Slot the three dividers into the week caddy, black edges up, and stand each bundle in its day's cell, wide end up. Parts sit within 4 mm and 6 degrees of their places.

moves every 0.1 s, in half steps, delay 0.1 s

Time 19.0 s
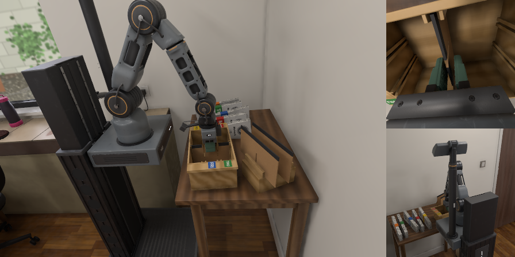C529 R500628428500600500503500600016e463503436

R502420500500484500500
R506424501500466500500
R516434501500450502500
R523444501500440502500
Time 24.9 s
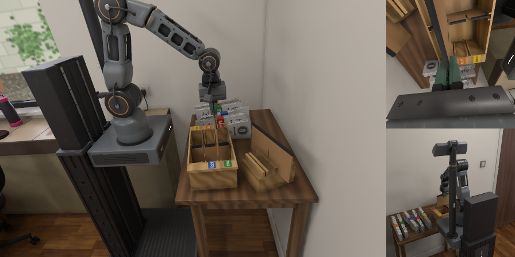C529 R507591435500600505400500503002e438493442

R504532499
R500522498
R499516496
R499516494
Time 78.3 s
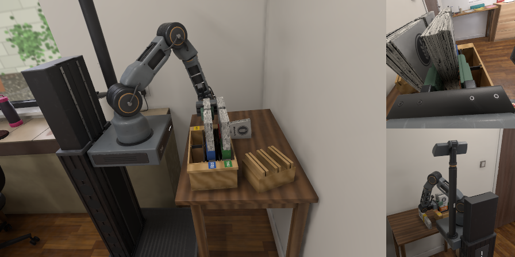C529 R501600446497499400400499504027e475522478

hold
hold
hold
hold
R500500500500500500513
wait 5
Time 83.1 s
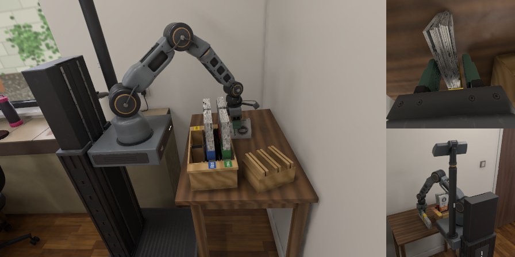C529 R537637484505600499491500400038e482522465

hold
R500498500500500500489
hold
hold
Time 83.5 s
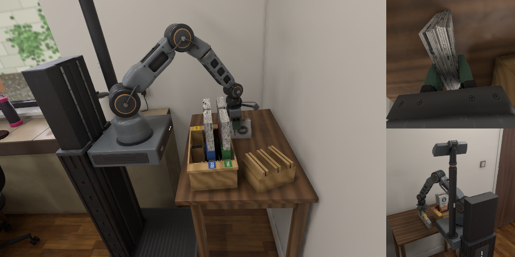C529 R537638484506600499491500400028e482523466

R500500500500500500493
hold
R500500500500500500504
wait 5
R500466500
R498432500
R491402506
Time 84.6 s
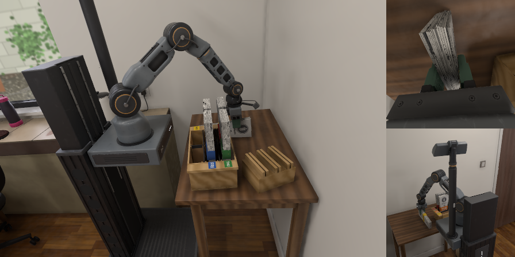C529 R537634484506600499491500400027e481522465

R480396512498502498500
R469394519490510492500
R459402521481518486500
R457416519475526479500
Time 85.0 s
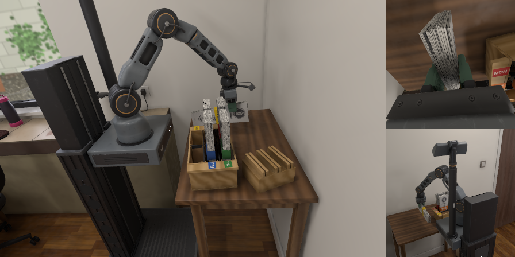C529 R533612487510599495487496401027e470510464

R461428516470530476500
R458430513468534474500
R451426510465536470500
R444420508462538467500
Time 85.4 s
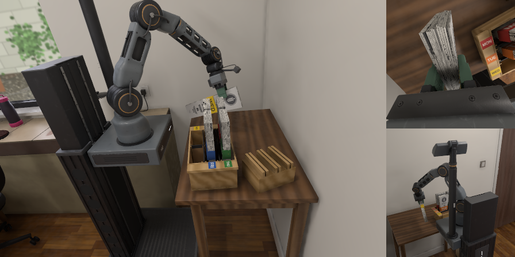C529 R524597490524593470464480409027e456502466

R437418503462540467500
R434418495462542467500
R429418484460544465500
R428424470460544465500
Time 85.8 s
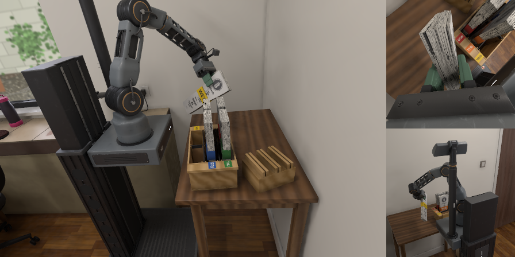C529 R511580490532573440434471430027e446498468

R427430454461542467500
R433442434459542468500
R440454419459544468500
R452470406461544467500
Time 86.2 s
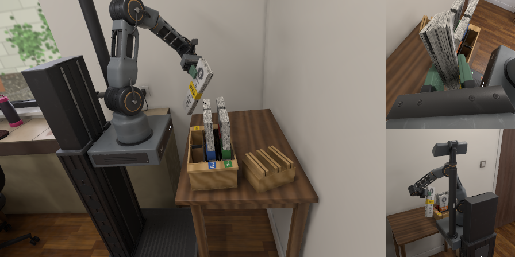C529 R496566479525545414411476461027e440496467

R460482398461544467500
R471494390461542469500
R479504388466538472500
R485510401476526481500
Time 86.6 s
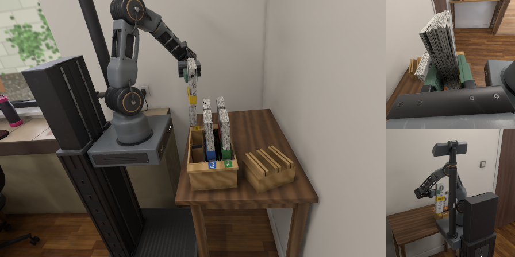C529 R489562458505516401400493494027e442496464

R492512422488514490500
R497510456
R498506482
hold
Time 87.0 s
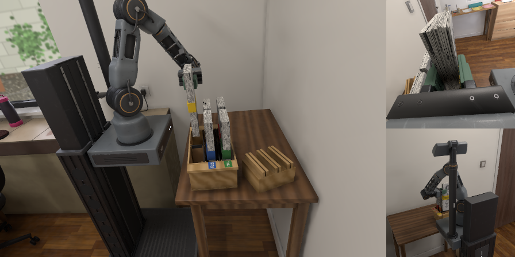C529 R488564445497507400400500503027e445496461

hold
R500500500
hold
R500506500
R500532502498500500500
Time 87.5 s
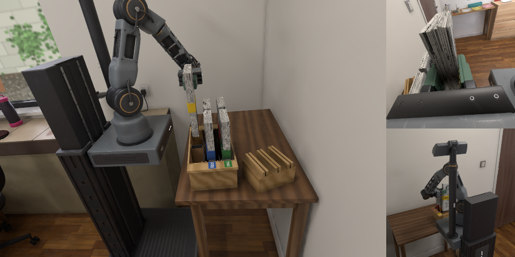C529 R488564445497508400400499503027e445496461

R501562504496500499500
R501584506494500499500
R501594506494500501500
R501598506496500501500
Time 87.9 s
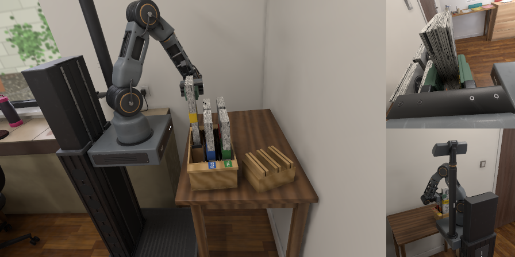C529 R488577445497504400400500503027e453501468

R502596508496500501500
R499586506496500501500
R499570504
R498540502
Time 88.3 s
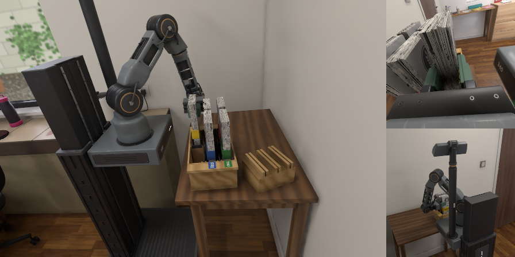C529 R488596447496501400400499504027e467514479

R500514500500500500500
hold
hold
hold
R500500500
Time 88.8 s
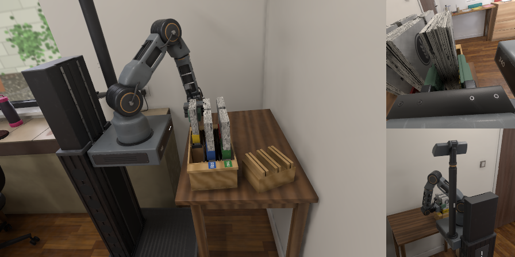C529 R488600447496501400400499504027e469519481

R502502500
R502504500
hold
R500502500
R500504500
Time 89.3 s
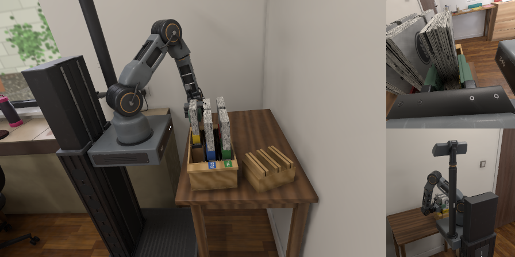C529 R488600447496501400400499504027e470519481

R500500500
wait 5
R500500500500500500513
hold
hold
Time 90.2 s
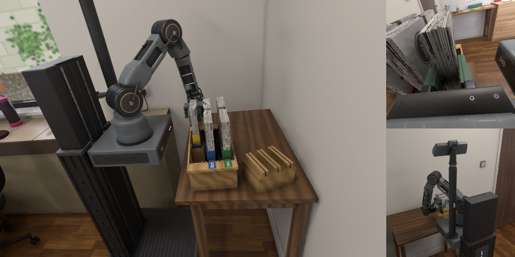C529 R488600447496500400400499504027e470519482

hold
hold
hold
hold
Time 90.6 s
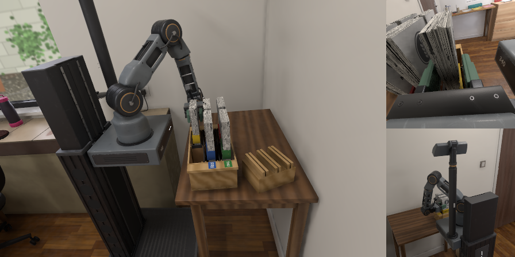C529 R488601447496500400400499504040e470519482

hold
hold
hold
hold
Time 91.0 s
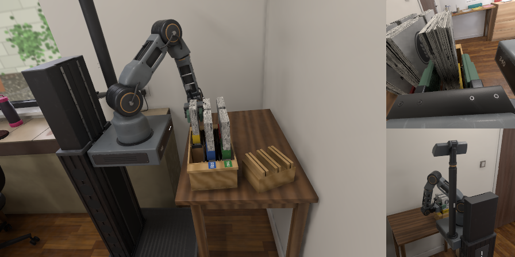C529 R488600447496500400400499504040e470519482

R502500528
R504498558502500500540
R510492578506500499540
R520482577514500499540
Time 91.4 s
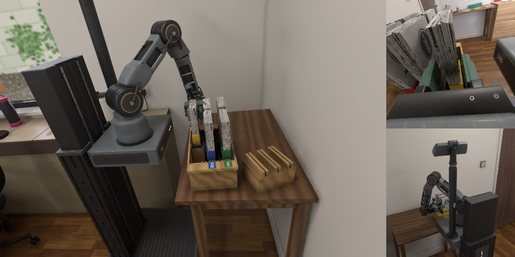C529 R488600453496501400400499504040e469520484

R540466575528500498540
R556452572536500499540
R557452547528500498532
R545460521516500499500
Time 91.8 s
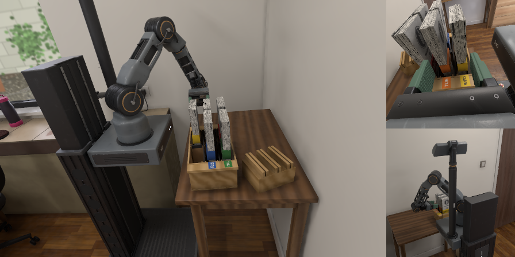C529 R496594469497518402400500503071e463515484

R526478505
hold
R502500500
hold
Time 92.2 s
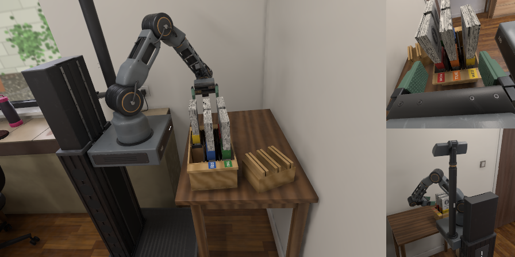C529 R502589472497525403400500504094e462513481

hold
hold
hold
hold
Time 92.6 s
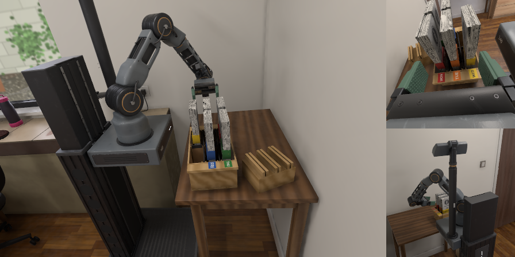C529 R502589472497525403400500503094e462513481

hold
hold
hold
hold
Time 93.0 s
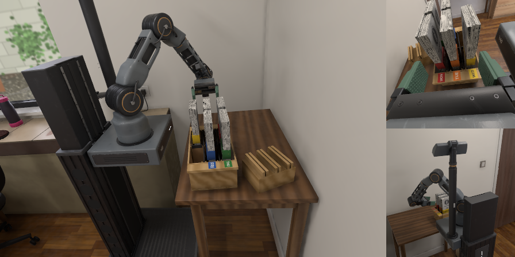C529 R502589472497525403400500503094e462513481

done
